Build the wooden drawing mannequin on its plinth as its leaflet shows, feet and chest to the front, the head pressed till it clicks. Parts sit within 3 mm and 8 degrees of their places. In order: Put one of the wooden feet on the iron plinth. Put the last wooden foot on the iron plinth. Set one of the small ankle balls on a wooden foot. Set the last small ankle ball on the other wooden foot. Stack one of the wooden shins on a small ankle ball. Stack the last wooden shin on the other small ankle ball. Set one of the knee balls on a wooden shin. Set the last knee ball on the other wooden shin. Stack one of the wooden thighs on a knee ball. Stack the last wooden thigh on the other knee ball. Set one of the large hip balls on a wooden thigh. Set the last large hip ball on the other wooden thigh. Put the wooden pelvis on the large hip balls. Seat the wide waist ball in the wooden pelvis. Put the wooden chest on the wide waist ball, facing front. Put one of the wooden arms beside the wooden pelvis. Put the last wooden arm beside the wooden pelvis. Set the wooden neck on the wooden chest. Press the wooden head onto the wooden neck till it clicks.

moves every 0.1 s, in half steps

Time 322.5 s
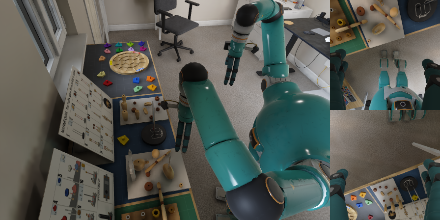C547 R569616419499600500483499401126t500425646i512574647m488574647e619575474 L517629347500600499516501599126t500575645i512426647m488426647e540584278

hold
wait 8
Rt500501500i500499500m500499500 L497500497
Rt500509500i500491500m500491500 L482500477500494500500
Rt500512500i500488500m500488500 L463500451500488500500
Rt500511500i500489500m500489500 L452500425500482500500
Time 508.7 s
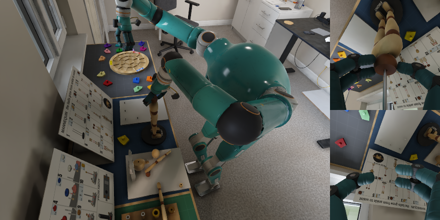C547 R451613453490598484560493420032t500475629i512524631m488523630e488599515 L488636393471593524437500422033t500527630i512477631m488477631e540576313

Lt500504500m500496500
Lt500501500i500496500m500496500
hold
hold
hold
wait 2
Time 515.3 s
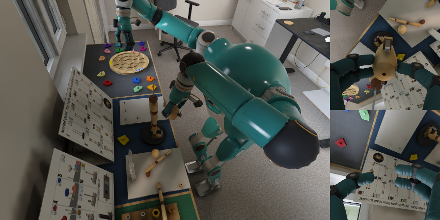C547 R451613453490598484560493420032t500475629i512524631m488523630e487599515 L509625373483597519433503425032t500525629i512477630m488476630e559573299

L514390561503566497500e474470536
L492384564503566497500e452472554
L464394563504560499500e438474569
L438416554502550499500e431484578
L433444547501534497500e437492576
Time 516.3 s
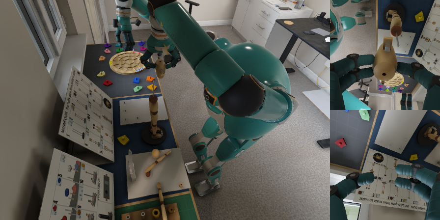C547 R451613453490598484560493420032t500475629i512524631m488523630e487599515 L495596394498596527403505477032t500526629i512477630m488476630e540565324

hold
L482508496503500501500
L464514493
L468516494503498501500
L482516496
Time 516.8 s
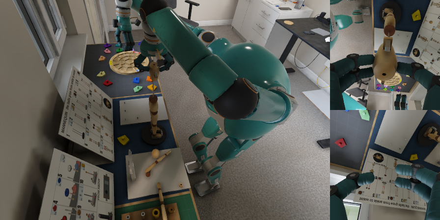C547 R451613453490598484560493420032t500475629i512524631m488523630e487599515 L489599393497596528403504476032t500526629i512477630m488476630e537568324

L492514496501500502500
L497512499
L500510500
L500510500
L500508500
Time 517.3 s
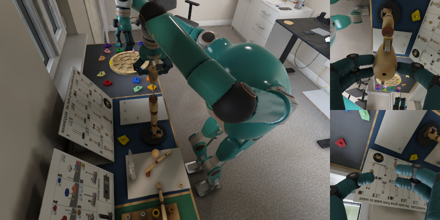C547 R451613453490598484560493420032t500475629i512524631m488523630e487599515 L489602393497596529403504476032t500525629i512477630m488476630e537569323

hold
hold
L500498500
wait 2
L500516500e503502495
L500536500e501510489
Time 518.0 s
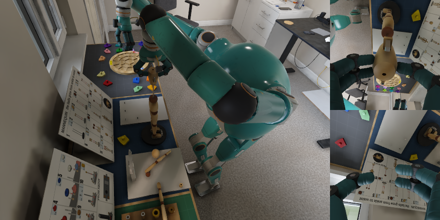C547 R451613453490598484560493420032t500475629i512524631m488523630e487599515 L489605393497596528403504476032t500525629i512477630m488476630e537570322

L500556500e497522484
L500570500e496528480
L502568499e494528483
L502550499e496520489
L500534500
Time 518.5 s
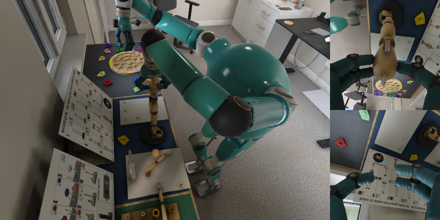C547 R451613453490598484560493420032t500475629i512524631m488523630e487599514 L489621393497596528403504476032t500525629i512477630m488476630e536576318

L498518501
L500510500
L502506499
L500502500
hold
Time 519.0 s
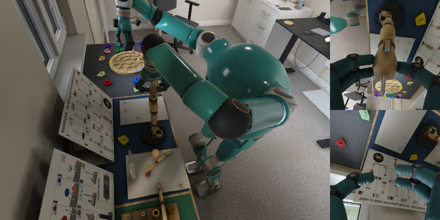C547 R451613453490598484560493420032t500475629i512524631m488523630e487599514 L489623393497596529403504476032t500525629i512477630m488476630e535578318

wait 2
Lt500497499i500503500m500502500
Lt500499500i500501500m500501500
Lt500502500i500499500m500499500
Lt500503500i500497500m500497500
Lt500504500i500496499m500496499
Li500496500m500496500
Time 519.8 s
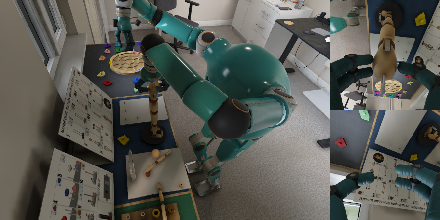C547 R451613453490598484560493420032t500475629i512524631m488523630e487599514 L489623393497596529403504476039t500529629i512474630m488473630e535578318

Li500496500
hold
hold
hold
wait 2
L506504468
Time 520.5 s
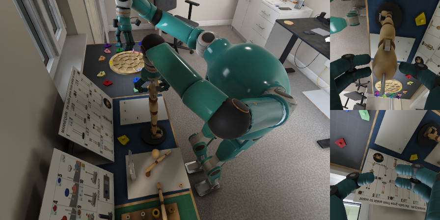C547 R451613453490598484560493420032t500475629i512524631m488523630e487599514 L489623392497596528403504477043t500530629i512471631m488471630e535578318

L512512435
L516534408492500503500e542514442
L518556395484502503500e548514442
L519570393482502502500e547522444
L517580393478502503500e544526450
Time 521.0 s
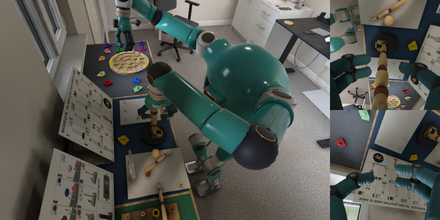C547 R451613453490598484560493420032t500475629i512524631m488523630e487600514 L493637365495598518403499477043t500530629i512471631m488471630e547583303

L514582396475502506500e541520459
L515588398472502505500
L514588401472502505500
L514590403475502506500
L515592405475502506500
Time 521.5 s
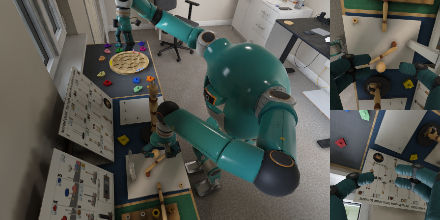C547 R451613453490598484560493420032t500475629i512524631m488523630e487599515 L497662336489599493403488481043t500530629i512471631m488471630e557590292

L514594407475502506500e528532476
L511592412478502505500e522530482
L510586421482502504500e522528482
L509574438489500504500
L508558455494500502500
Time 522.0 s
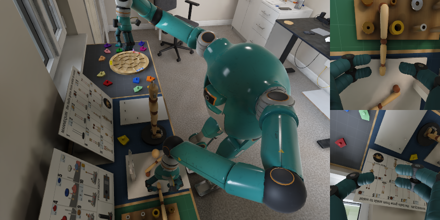C547 R451613453490598484560493420032t500475629i512524631m488523630e487599515 L500685315486596477403482484043t500530629i512471631m488471630e563599287

L503530476
hold
L500500500
hold
L500502500t500494500i500504500m500504500
L496508499t500493500i500505500m500505500
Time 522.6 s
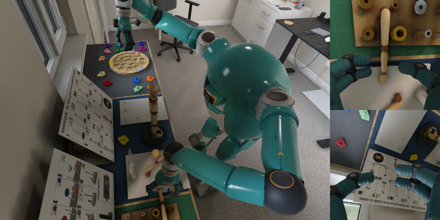C547 R451613453490598484560493420032t500475629i512524631m488523630e487599515 L500688313485596477403482485039t500528630i512472631m488473630e564601286

L493516498i500505500
L496528499i500505500m500505500
L500534500498498501500
L502534499t500499500
L500528500t500501500
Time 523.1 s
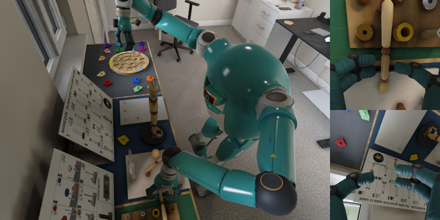C547 R451613453490598484560493420032t500475629i512524631m488523630e487599515 L500696313486596476403482484028t500523630i512478630m488478630e562605287

L500518500t500499500
L500508500t500500499i500502500m500501500
L500506500t500497498i500504499m500503499
L500506500t500499500i500501500m500500501
Lt500500501i500499501
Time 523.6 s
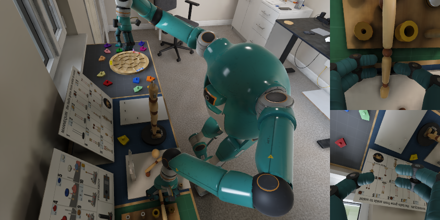C547 R451613453490598484560493420032t500475629i512524631m488523630e487599515 L499698313485596476403481484025t500522629i512480630m488480630e561607287

Li500498501m500498501
Lm500499500
Li500499500
Lt500495500i500505500m500505500
hold
Lt500495500i500505500m500505500
Lt500497500i500506500m500505500
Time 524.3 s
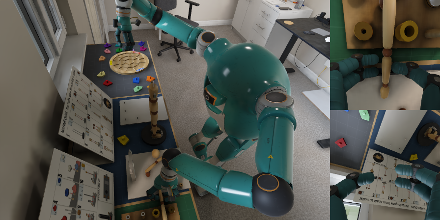C547 R451613453490598484560493420032t500475629i512524631m488523630e487599515 L499698313485596476403481484018t500518630i512483631m488483631e561607287

Lt500497500i500505500m500505500
Li500506500m500505500
Lt500497500i500506500m500505500
Lt500501499i500500499m500505499
Lt500498498i500502498m500502499
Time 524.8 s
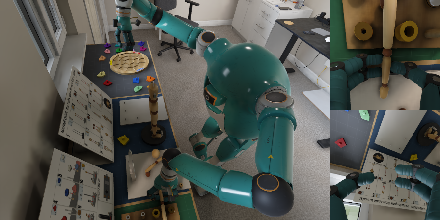C547 R451613453490598484560493420032t500475629i512524631m488523630e487599515 L499698313485596476403481484011t500516631i512488632m488489631e561607287

Lt500493495i500505496m500504497
Lt500489494i500509496m500506496
Lt500489493i500510495m500508495
Lt500489494
Lm500508496
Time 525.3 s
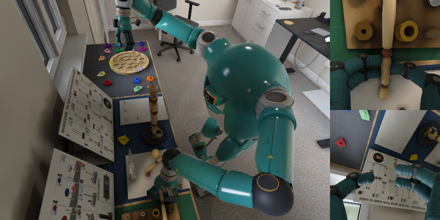C547 R451613453490598484560493420032t500475629i512524631m488523630e487599515 L499698312485596476403481484008t500515628i512489630m488490630e561607287

hold
hold
L500496500
L500492500
L500486500
L500482500
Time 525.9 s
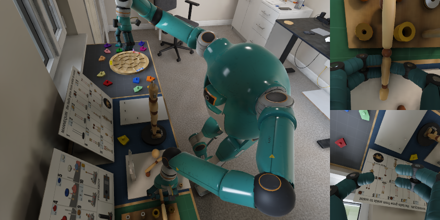C547 R451613453490598484560493420032t500475629i512524631m488523630e487599515 L499696313485596476403481484008t500515629i512489630m488490630e561606287

L500478500
L500476500
L500484500
hold
hold
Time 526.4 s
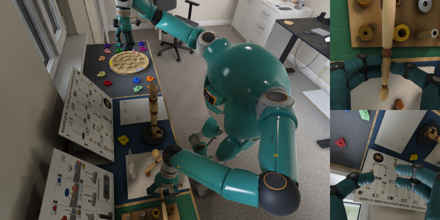C547 R451613453490598484560493420032t500475629i512524631m488523630e487599515 L500692313485596476403481484008t500515629i512489630m488490630e563604287

L500490500
L500472500
L499442503500498500500
L499422504499490498500e506460504
L499430504494468496500e484466514
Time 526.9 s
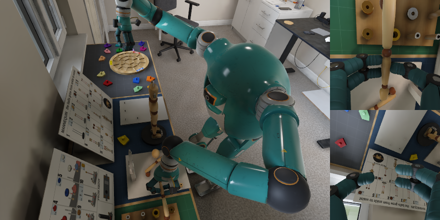C547 R451613453490598484560493420032t500475629i512524631m488523630e487599514 L500678313488596474404482477008t500515629i512489630m488490630e564598287

L497450505489444493500e458478525
L496462506489434491500
R503500495 L497466505488432489500
R517494469e494486489 L497470505489434487500
R532488437499496503500e491470478 L497472503491434486500
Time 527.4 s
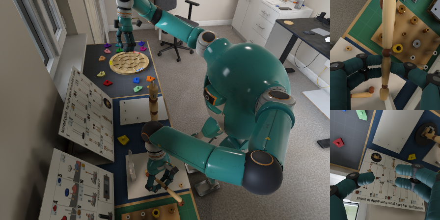C547 R454612448490598484560493420032t500475629i512524631m488523630e487598513 L500668314517593467434486427008t500515629i512489630m488490630e552595294

R547478407495488510500e494450468 L496472501494434487500e477496518
R560470388491480518500e493444460 L496472501496434487500e465500526
R566470381488472521500e485462448 L499476503497432484500e466504526
R567470377484468522500e477476438 L496472501498434486500e475500521
R568478374480464523500 L498476501501434485500e481494519
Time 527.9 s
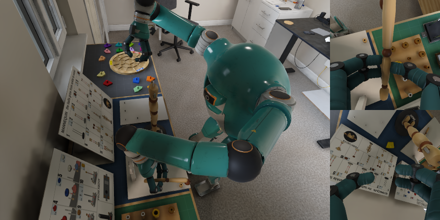C547 R470604416478593470578499437032t500475629i512524631m488523630e483587500 L500661315546588486490489401008t500515629i512489630m488490630e543595301

R568484374477462525500 L498476501504434486500e486492515
R569492376475462525500 L500474500504434488500
R568502374474462523500e474518422 L500474500506434487500
R566510375471462520500 L501476497509434489500
R564518374470462518500 L501476497510434491500
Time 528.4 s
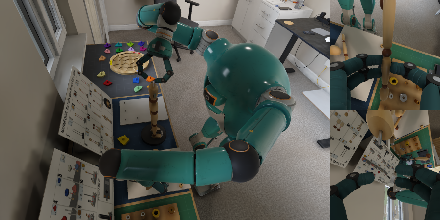C547 R488604380474577441594507468032t500475629i512524631m488523630e477589479 L500653316553581525551494414008t500515629i512489630m488490630e542595301

R560528377471462516500 L502472499510434491500
R559538377470464512500 L504472501512432492500
R554548383473470509500 L504472501513432494500t500490495i500510495m500509495
R546552392477476508500 L504470501513434496500
R531550414483482506500 L505464503515434499500
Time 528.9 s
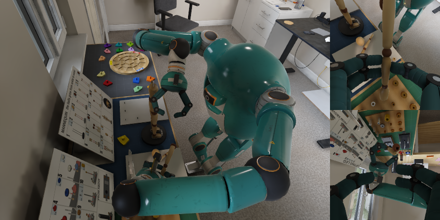C547 R503615348487559420599513493032t500475629i512524631m488523630e474603457 L500645317528573563592497462008t500515629i512489630m488490630e555596292

R515544436491490503500 L507462502513436500500e588480460
R504526467 L505476503508462499500
L501492502
R496504501 L498502501500498500500
hold
